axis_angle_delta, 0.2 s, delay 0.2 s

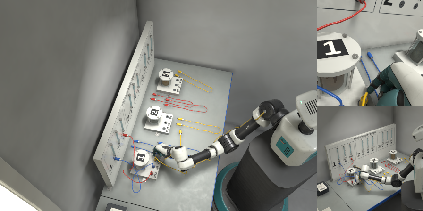R 586 -393 65, 38 -2 -93, 2 -100 3, 16, tips 15 25 124, 15 69 126, 7 44 71, -10 40 66, -22 40 59. Base. Camera 909 232 1762, -26 -47 -85, -86 50 -1

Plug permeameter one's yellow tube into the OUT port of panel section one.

position: -0.9 0.0 3.8; rotation: 0.56 0.77 -0.30 0.1; gripper: 1.6; thumb: 0.0 -0.1 0.1; index: 0.0 -0.1 0.0; middle: -0.1 0.0 0.3; ring: 0.0 0.0 -0.1; little: 0.1 -0.1 0.1
base: 0.0 0.0 0.0
